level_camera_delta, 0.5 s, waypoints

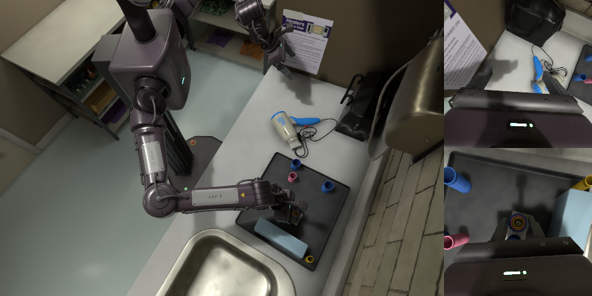R 160 964 188, 48 87 -13, -26 0 -97, 44. L 189 756 736, 64 77 -9, -15 0 -99, 110. Base. Camera 1907, -11 89 45, 99 12 0

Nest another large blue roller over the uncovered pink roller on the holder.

R500470499 L500500500 B500500500
